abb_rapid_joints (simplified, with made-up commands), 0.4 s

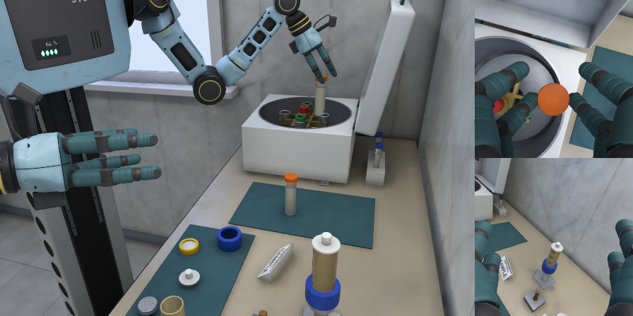R joints 60 71 -77 107 -5 30 149, 518 -131 401, 40 91 -10, 89 -36 29, 112, tips 19 -66 131, 19 66 131, -19 66 131, -19 -66 131. L joints 11 22 48 116 14 -108 86, 382 583 326, 41 30 -86, 60 -80 1, 45, tips 19 31 131, 19 -31 132, -19 -23 134, -19 23 134. Torso joints 836. Base. Camera 903 -361 602, -61 65 -45, 75 66 -5
T_ROB_R: MoveAbsJ [59.8,71.2,-76.7,107.5,-4.9,29.6,149.3], v10, fine, tool0;
T_ROB_R: g_MoveTo 111.7;
T_ROB_R: Set_thumb [18.6,-65.8,131.2];
T_ROB_R: Set_index [18.6,65.7,131.2];
T_ROB_R: Set_middle [-18.6,65.7,131.2];
T_ROB_R: Set_ring [-18.6,-65.7,131.2];
T_ROB_L: MoveAbsJ [10.7,22.0,48.0,115.5,13.7,-108.4,85.6], v10, fine, tool0;
T_ROB_L: g_MoveTo 45.2;
T_ROB_L: Set_thumb [18.5,30.8,131.2];
T_ROB_L: Set_index [18.6,-30.7,131.5];
T_ROB_L: Set_middle [-18.6,-23.1,134.3];
T_ROB_L: Set_ring [-18.6,22.5,134.2];
Set_torso [836.4];
Set_base [0.0,0.0,0.0];

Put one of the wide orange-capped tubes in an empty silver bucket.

T_ROB_R: MoveAbsJ [59.9,71.1,-76.8,107.4,-4.9,29.6,149.3], v10, fine, tool0;
T_ROB_L: MoveAbsJ [8.8,25.7,57.6,110.3,10.0,-106.3,88.4], v300, fine, tool0;
T_ROB_L: g_MoveTo 44.8;
T_ROB_L: Set_thumb [18.5,30.6,131.2];
T_ROB_L: Set_index [18.6,-30.3,131.5];
T_ROB_L: Set_middle [-18.6,-12.4,131.8];
T_ROB_L: Set_ring [-18.6,11.6,131.5];
